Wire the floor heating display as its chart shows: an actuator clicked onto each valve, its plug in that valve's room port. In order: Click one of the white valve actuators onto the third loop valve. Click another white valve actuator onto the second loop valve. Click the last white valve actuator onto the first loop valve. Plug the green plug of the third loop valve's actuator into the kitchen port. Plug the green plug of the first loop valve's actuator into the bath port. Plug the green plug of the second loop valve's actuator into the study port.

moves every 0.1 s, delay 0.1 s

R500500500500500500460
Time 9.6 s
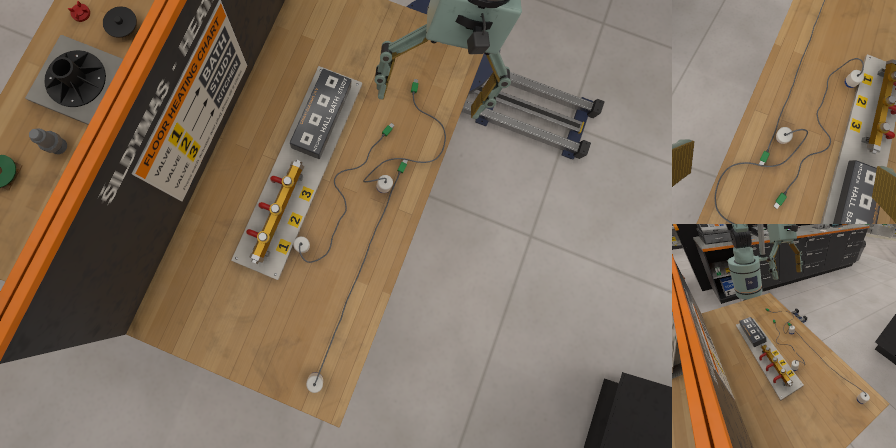C582 R542692339487594469402492518176e588534447

R497507497499498500460
R493518492498495499460
R492524491497492498460
R494520493496491497460
R496514495495490497460
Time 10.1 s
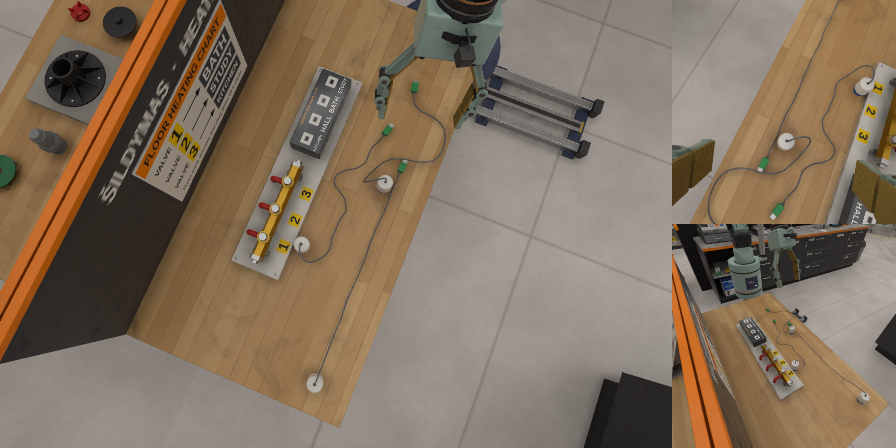C582 R540700336492594466401494509137e584537442

R495514495495490497460
R495515495495490498460
R496515495495490498460
R496516495495490497469
R495518495495489496500
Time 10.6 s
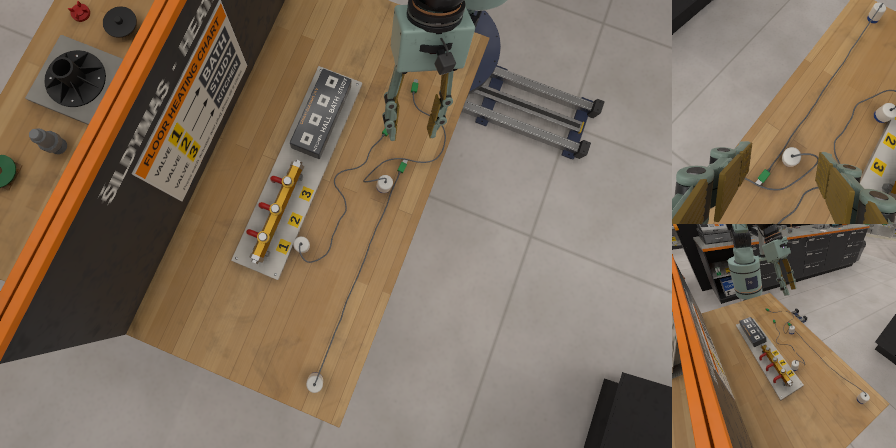C582 R537708334503591458400499490065e574542437

R494520493494488496500
R494521493493486496500
R494523493493485496500
R494524492493485496500
R494526492492485496500
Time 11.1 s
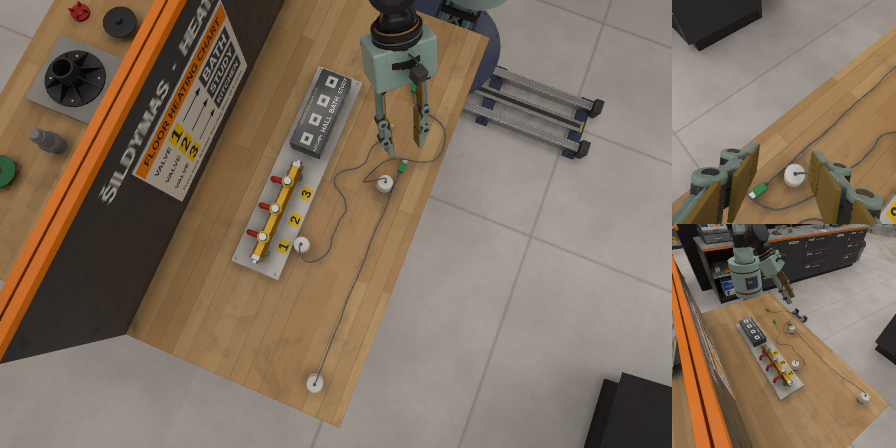C582 R534720330520586452406503465056e560552429

R494526494492484495500
R493525493492484495500
R494526493493484495500
R495526494493485495500
R495527494493485496500
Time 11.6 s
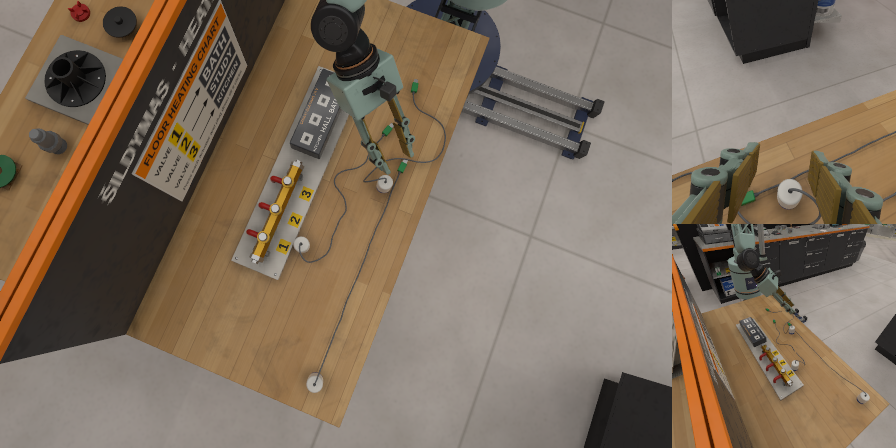C582 R531734326542577452422503438056e540569418

R495527495492485496500
R495528494493487496500
R494529495495491497500
R496525496497495498500
R499513498498498499500
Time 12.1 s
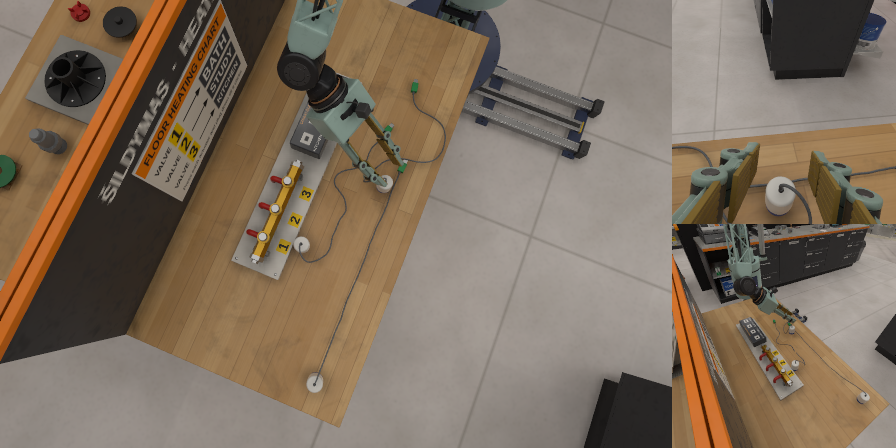C582 R528749323558569456439501421056e524591409

R500503499
hold
R500500500
R501505500
R501517499
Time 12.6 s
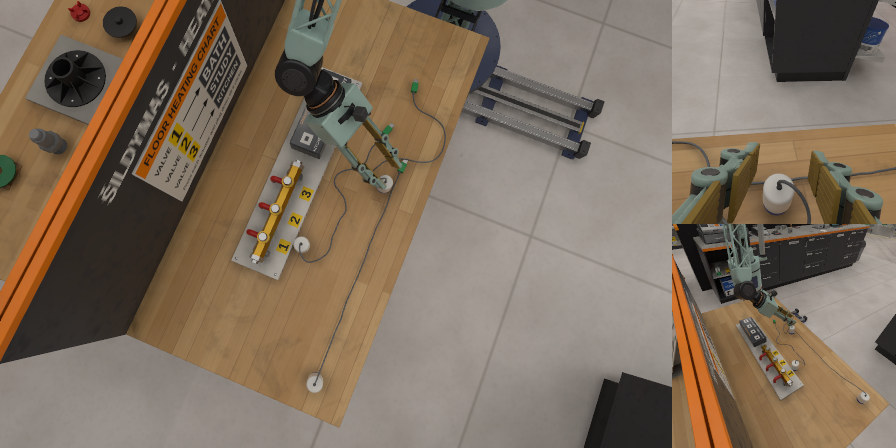C582 R528751322558568456440500420056e522595407

R501529498
R500536498500501501500
R500536499500501501500
R500530500
R499520500
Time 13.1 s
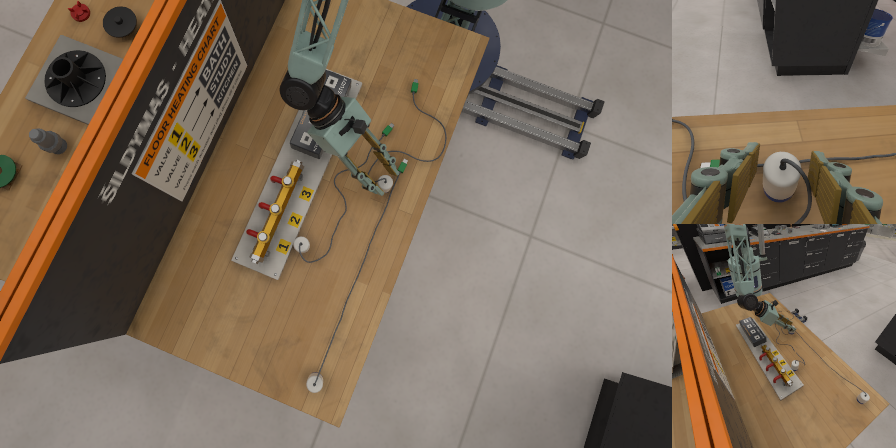C582 R528768322558568456440500420056e518606402

R500510501
R500504500
hold
hold
hold
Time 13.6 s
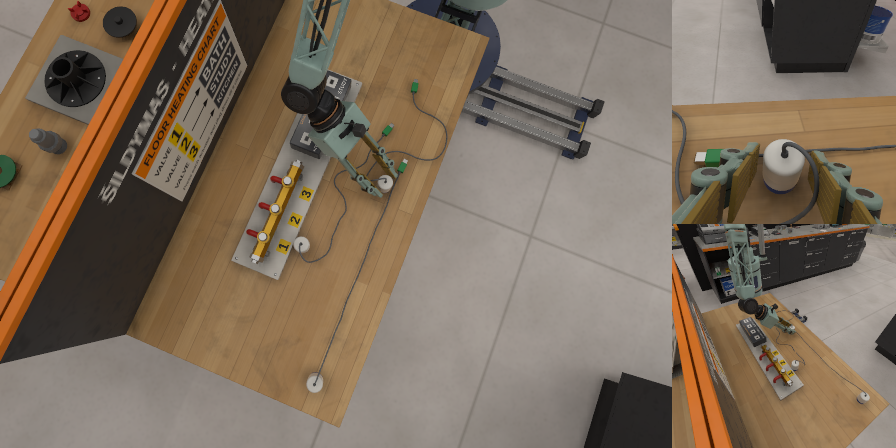C582 R528773322558568456439500421056e516610400

R500500500500500500474
hold
hold
hold
hold
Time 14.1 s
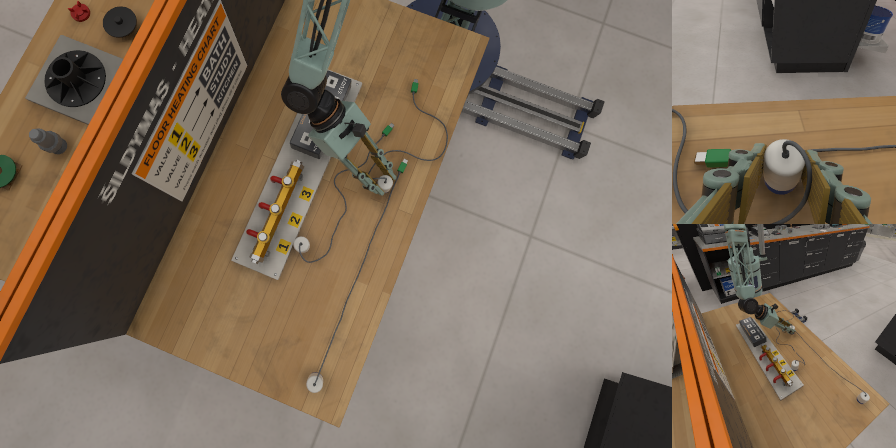C582 R528772322558568456439500421041e516610400

hold
R500494500
R498478500500502500500
R493464500500505500500
R486460501500510500500
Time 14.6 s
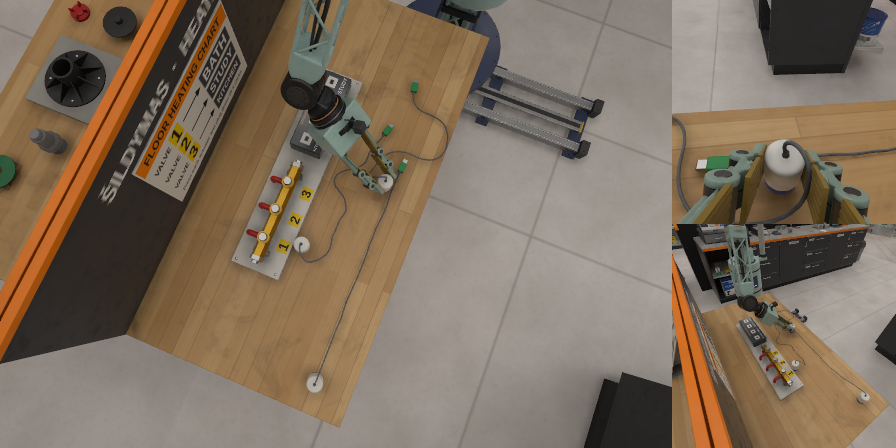C582 R527766322557568454437500422040e517607402

R480465500500515500500
R473471500500517500500
R467477500500517499500
R463482500500517499500
R462486500499517500500
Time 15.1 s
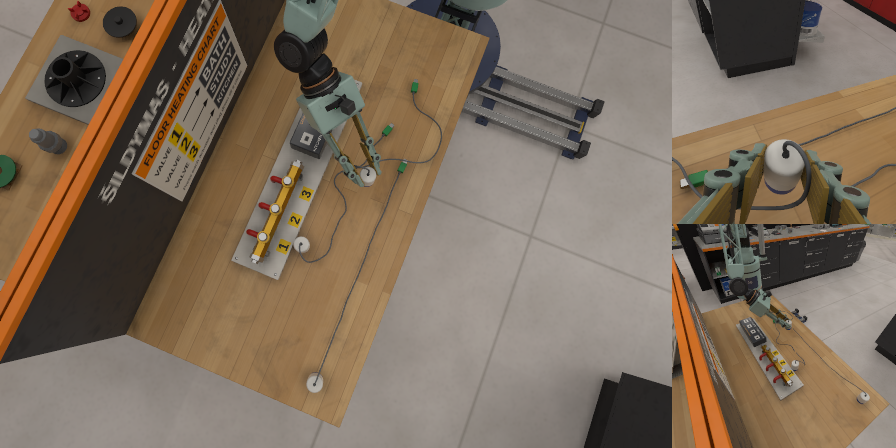C582 R513750322541568440417500444040e520590413

R461489500499518501500
R460492500500518501500
R460494501500518501500
R459496501500518502500
R460497500500519502500
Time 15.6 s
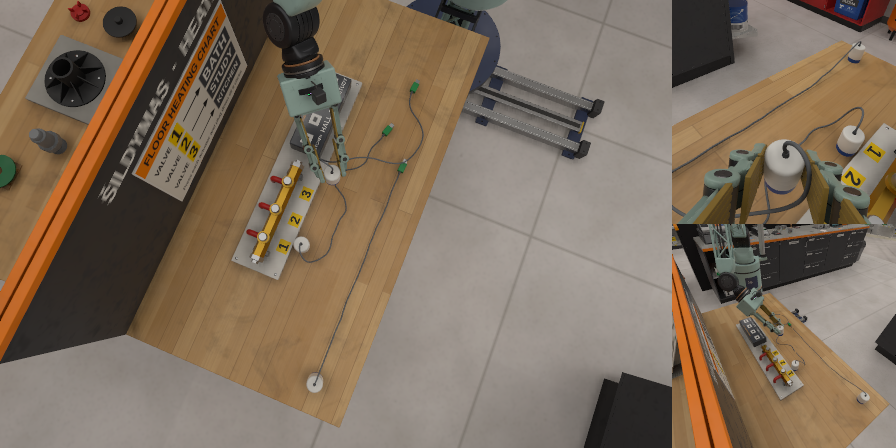C582 R491745322520568429404501473040e518585421

R459498500500519501500
R458501500500517501500
R460503501500514502500
R467506501500509502500
R478506500
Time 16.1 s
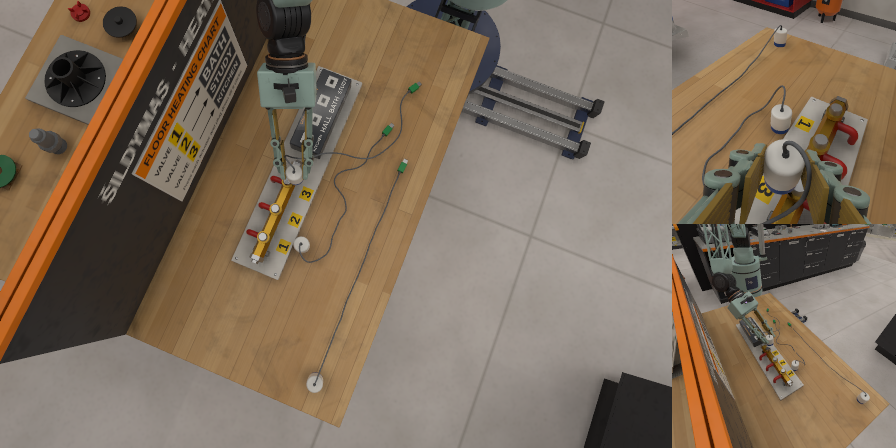C582 R469745322499568427400501502040e516585423

R489504499500502501500
hold
hold
hold
R501501499
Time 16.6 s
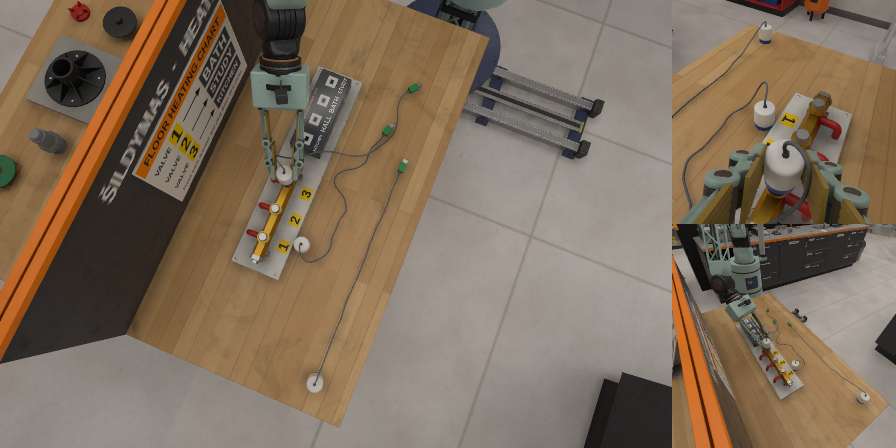C582 R465746322496568427400500505040e514587423

R501503499
R501505498
R500505499
R500505500
R500504500
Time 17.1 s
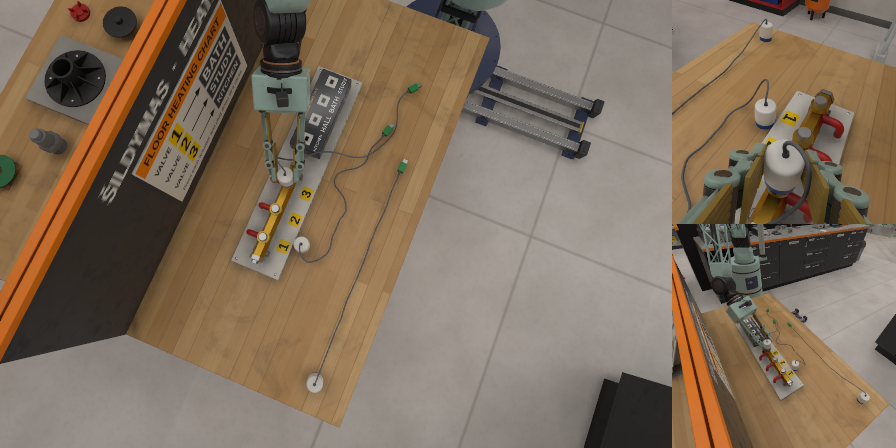C582 R465749321497568427400500504040e513589422

R500505500
R500505500
R500505500
R500505500
R500504500
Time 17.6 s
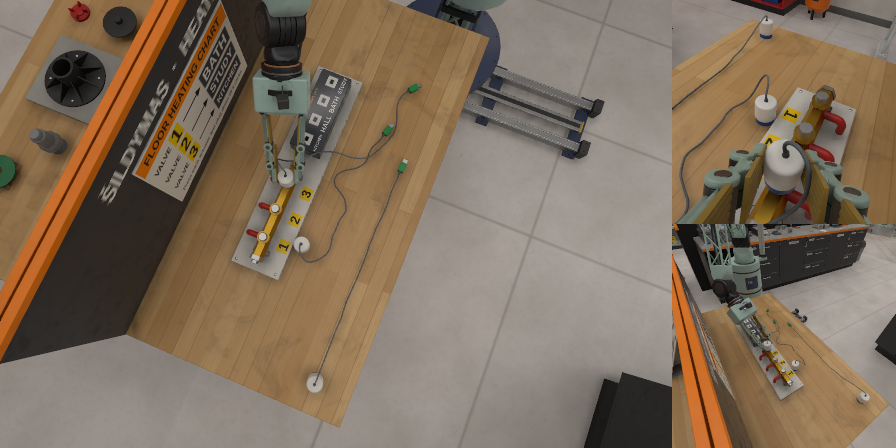C582 R465751321497568427400500504040e512591421

R500504500
R500506501
hold
hold
R501504500
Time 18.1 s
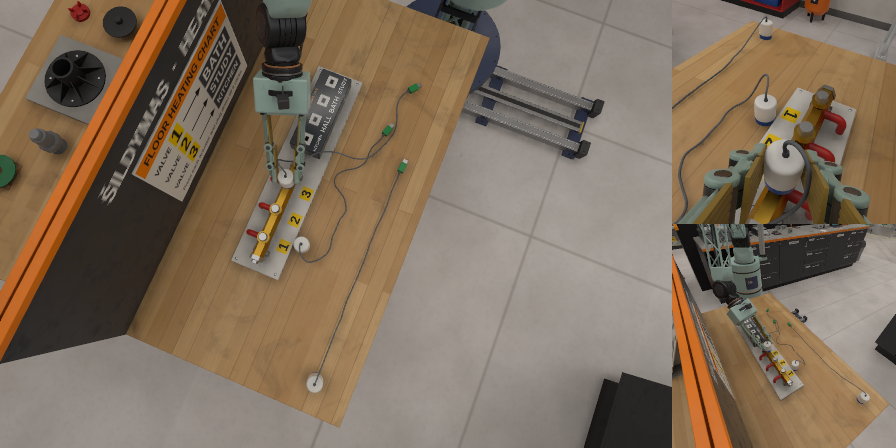C582 R465752321497567426400500504040e511592421

R501502500
R501500500
R500498500
hold
hold
R500498500500500500514
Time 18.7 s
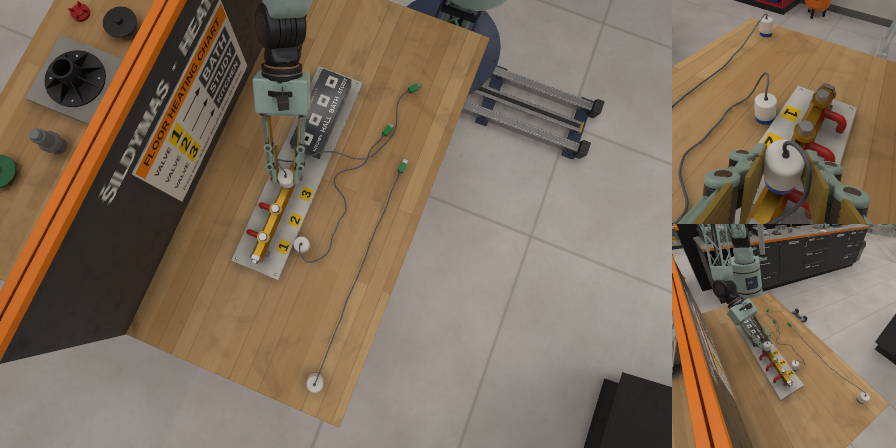C582 R465752321497568427400500504040e512591421

R500498500500500500511
hold
hold
hold
hold
R501494502
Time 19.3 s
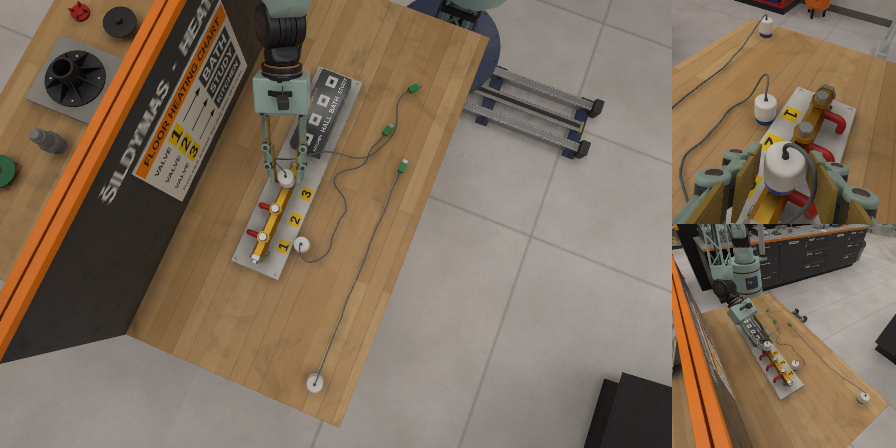C582 R465751321497568427400500504051e512591421

R501480507
R501466511
R501460511
R502463506500500500500
R503472496500501500500
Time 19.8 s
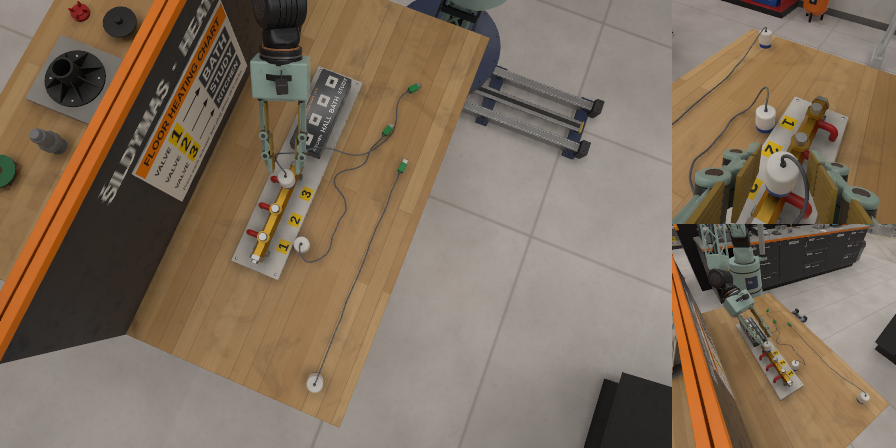C582 R465739325496568427400499505051e517581427

R504486482500503500500
R506501467499505500500
R508510459499506500500
R508517456498507500500
R508521457498508501505
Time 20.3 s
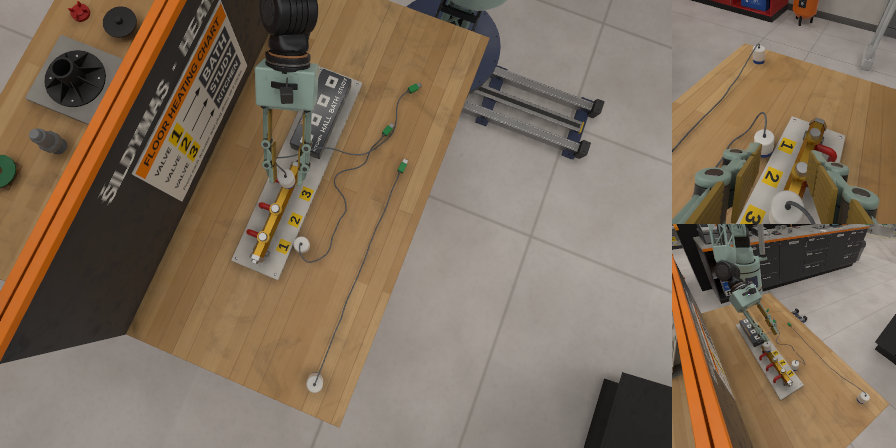C582 R468733313492568427401500511051e524579422

R507523457498508501500
R508525458498508501500
R507528459497508502500
R507529464498508502500
R505527472
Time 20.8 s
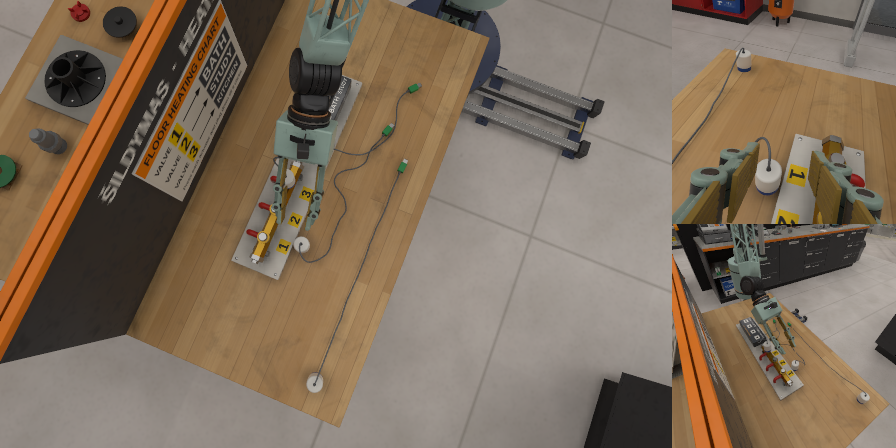C582 R473746290482566427403501524056e529592403

R504520480498503501500
R502511490
R501503497499501501500
hold
hold
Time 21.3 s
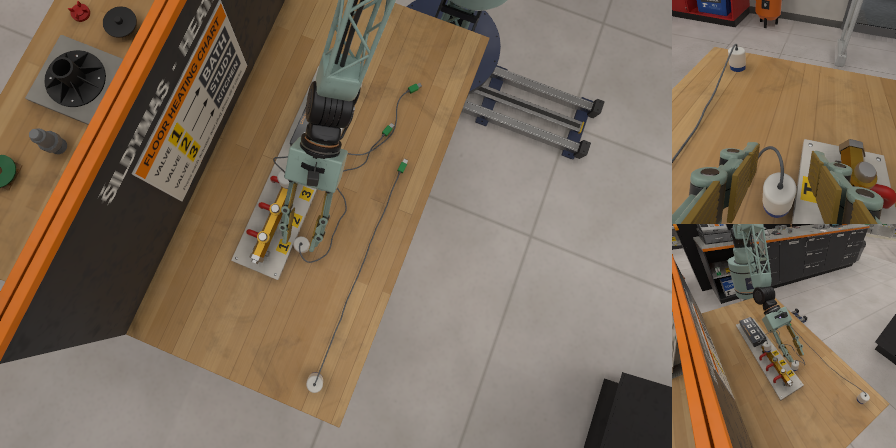C582 R475755281478564427404500529056e531601394

R499511500
R499521500
R498530500
R499531501
R500525500
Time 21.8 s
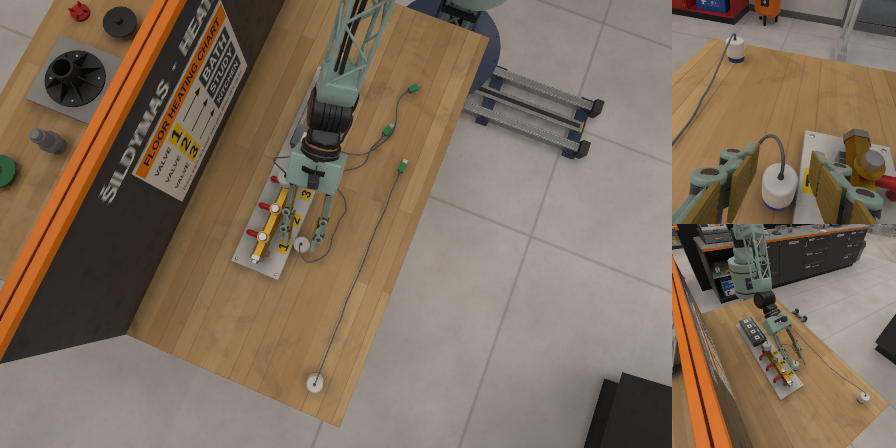C582 R474763281478565427404500529056e529607392

R501519500500500501500
R500510501
R500505500
R500501500
hold
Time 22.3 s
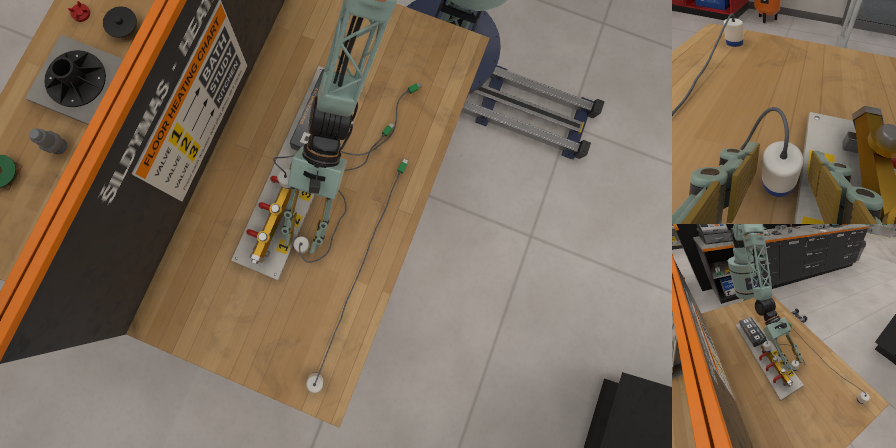C582 R474772281477564427404500529056e527614389

R500500500500500500473
hold
hold
hold
hold
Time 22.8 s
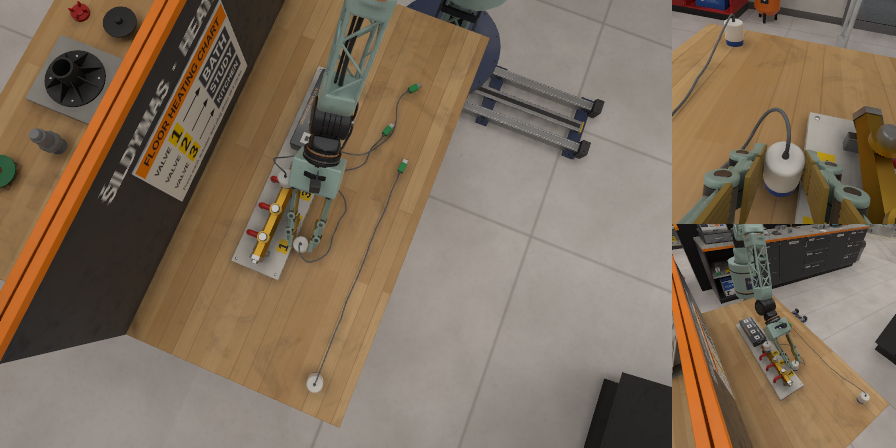C582 R474772281477564427404499529040e527614389

hold
R500491500
R499475501
R497461505
R495454509
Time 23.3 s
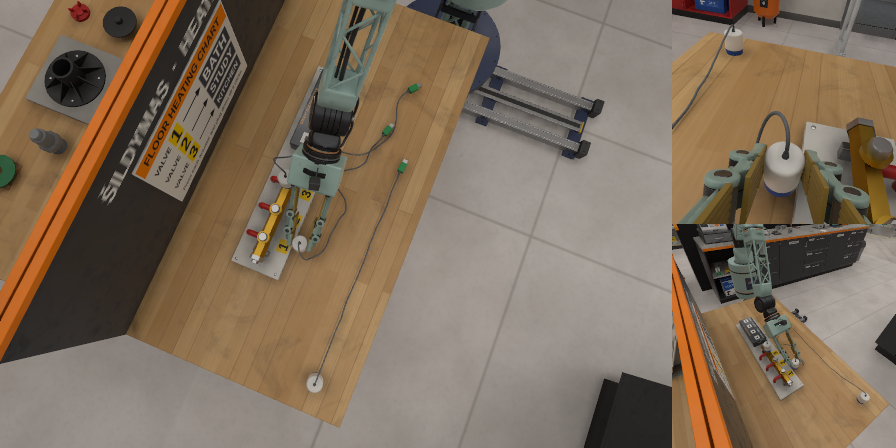C582 R474765281477564426404499530040e528610390

R489456515
R483462524
R478473531
R474483536
R475496534
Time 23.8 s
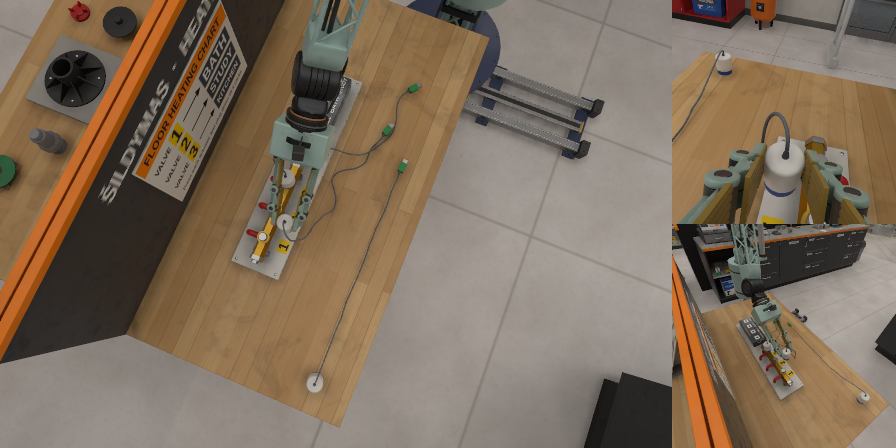C582 R466744293477564427405499530040e528593404

R480505526
R488508515
R495505506
hold
hold
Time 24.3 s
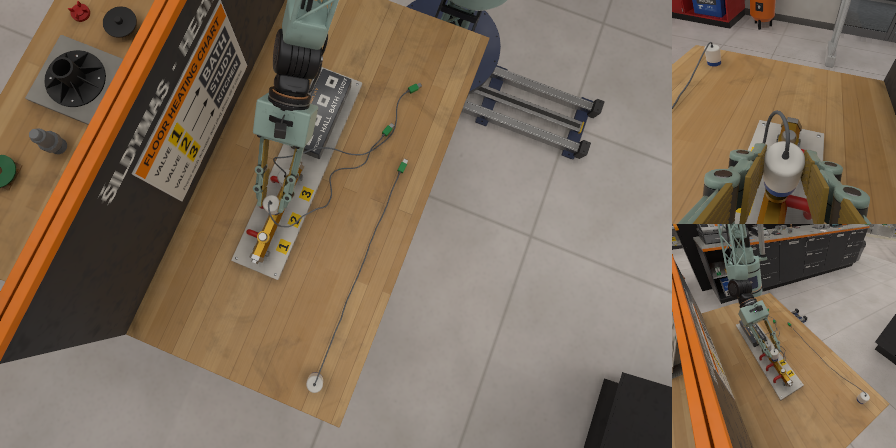C582 R458746303478564426404500529040e521592411

hold
hold
R501502500
R501504500
R500505500
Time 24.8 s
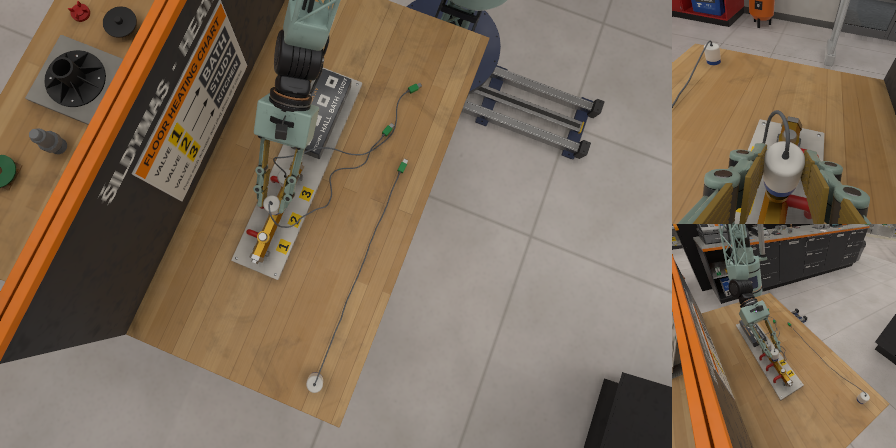C582 R458747303477564427404499529040e521592410

R500505500
R500505500
R500505500
R500504501
R500504501
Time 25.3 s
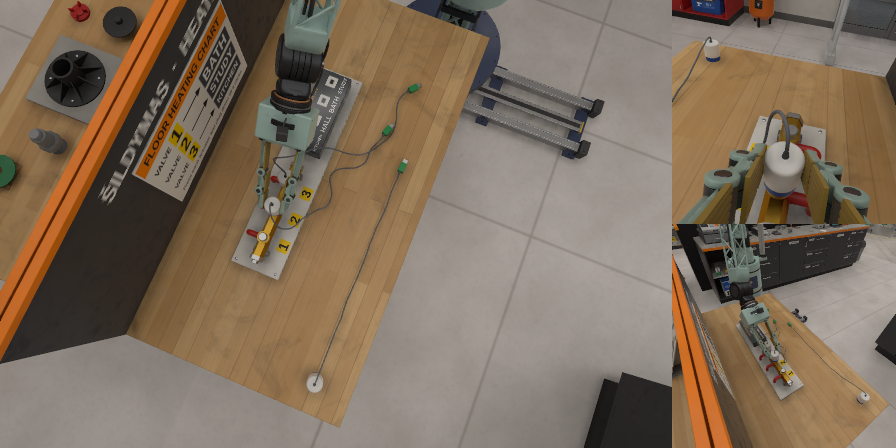C582 R458749303477564427404500529040e520594409

R500505500
R500506500
R500505500
R500504500
hold
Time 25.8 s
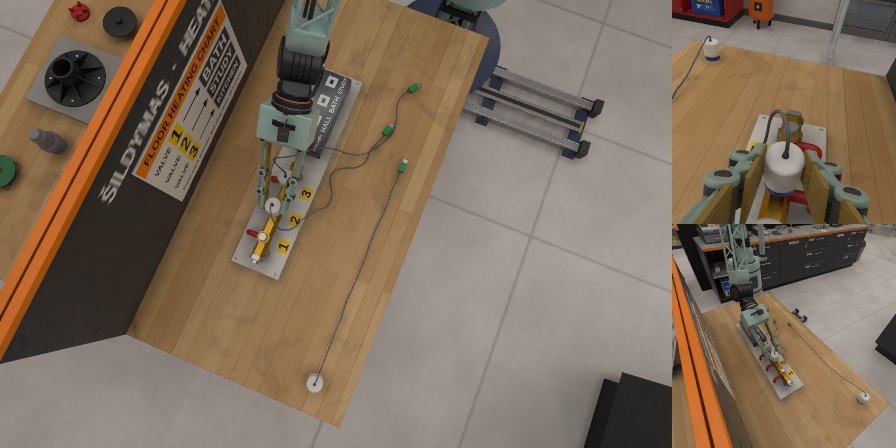C582 R458751303477563426404500529040e519596409

R500503500
R500501500
R500499500
R500497500
hold
hold
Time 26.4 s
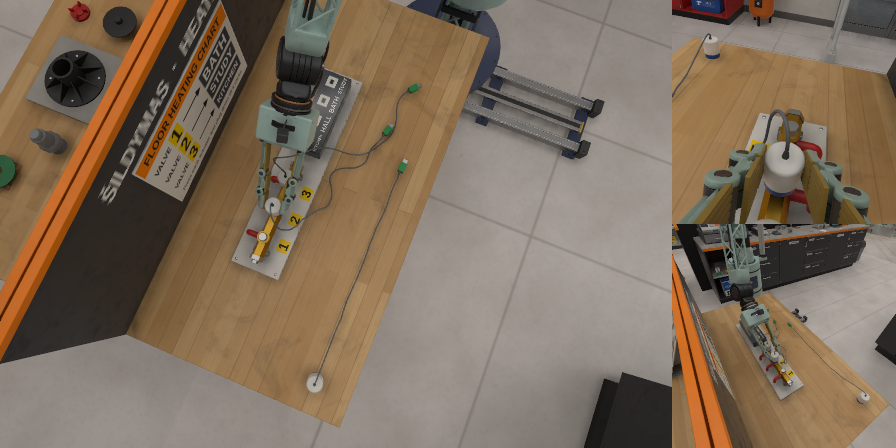C582 R458751303477565427404499529040e520595409

R500499500500500500500
hold
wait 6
R500500500500500500515
R500500500500500500511
hold
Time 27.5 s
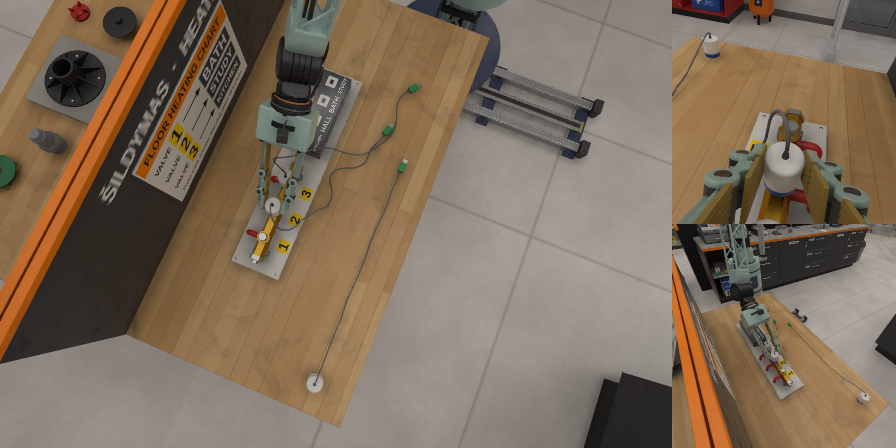C582 R458751303477565427404499529042e520595409

hold
R501496502
R502479507499500500500
R504462511
R506459509
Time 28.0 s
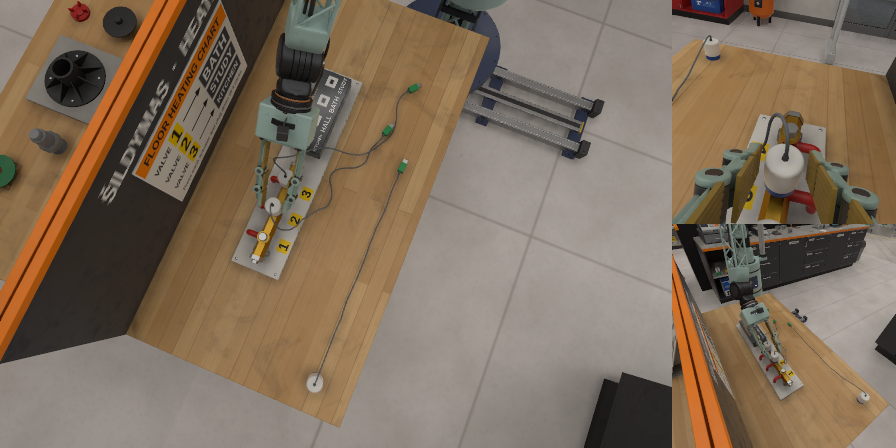C582 R459747304477564427404499530051e521592411

R507467500500499500500
R508479483499497499500
R509489467498495497500
R510500458499494494500
R510503455500494493505
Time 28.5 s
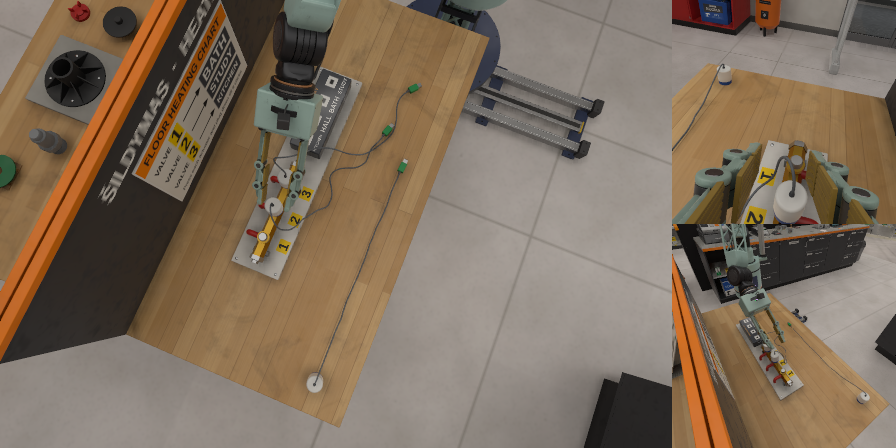C582 R463732299481563425403502526051e527583414

R510505453501494493500
R510508451502495494500
R510509450502496496500
R510509450501497497500
R509511450
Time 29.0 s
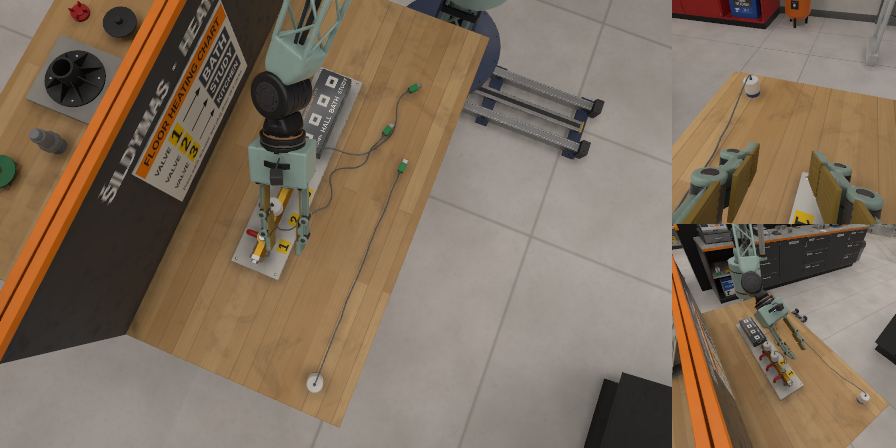C582 R468735273496568427402512517056e527597401

R509511449499500500500
R510511449
R510511449
R509510449
R510511448498501501500
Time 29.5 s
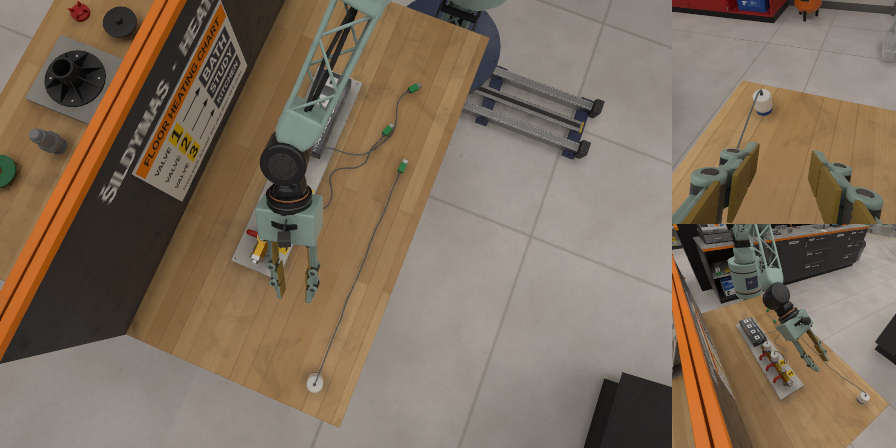C582 R474741246499570429402514515056e530615386

R510512448499502502500
R510512448499503503500
R509511452499505505500
R508510455499506506500
R509509456498506506500
